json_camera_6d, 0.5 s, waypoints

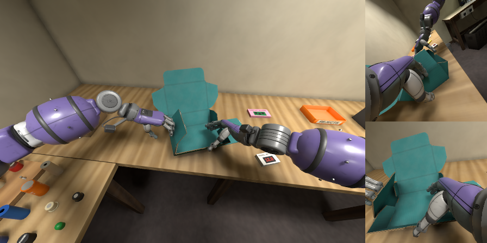R 110 62 508, -71 47 52, 9 -67 73, 96, tips 15 -14 122, 21 107 123, 4 108 124, -13 109 121. L -82 54 502, 25 66 71, -96 24 11, 50, tips 15 -15 124, 21 -79 125, 3 -79 125, -12 -80 121. Base. Head 0 46. Camera 475, 0 -69 -72
{"right": {"position": [0.110, 0.062, 0.508], "rotation": [-0.701, -0.566, -0.434, 0.091, -0.675, 0.732], "gripper": 0.096, "thumb": [0.015, -0.014, 0.122], "index": [0.021, 0.107, 0.123], "middle": [0.004, 0.108, 0.124], "ring": [-0.013, 0.109, 0.121]}, "left": {"position": [-0.082, 0.054, 0.502], "rotation": [0.099, 0.714, -0.693, -0.964, 0.240, 0.111], "gripper": 0.050, "thumb": [0.015, -0.015, 0.124], "index": [0.021, -0.079, 0.125], "middle": [0.003, -0.079, 0.125], "ring": [-0.012, -0.080, 0.121]}, "base": [0.000, 0.000, 0.000], "head": [-0.001, 0.804]}

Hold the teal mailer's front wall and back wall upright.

{"right": {"position": [0.110, 0.062, 0.509], "rotation": [-0.701, -0.566, -0.434, 0.091, -0.674, 0.733], "gripper": 0.096, "thumb": [0.015, -0.015, 0.122], "index": [0.021, 0.107, 0.123], "middle": [0.004, 0.108, 0.124], "ring": [-0.012, 0.109, 0.121]}, "left": {"position": [-0.080, 0.065, 0.520], "rotation": [0.098, 0.714, -0.693, -0.983, -0.039, -0.180], "gripper": 0.050, "thumb": [0.015, -0.014, 0.124], "index": [0.021, -0.079, 0.125], "middle": [0.004, -0.080, 0.126], "ring": [-0.012, -0.080, 0.121]}, "base": [0.000, 0.000, 0.000], "head": [0.000, 0.804]}
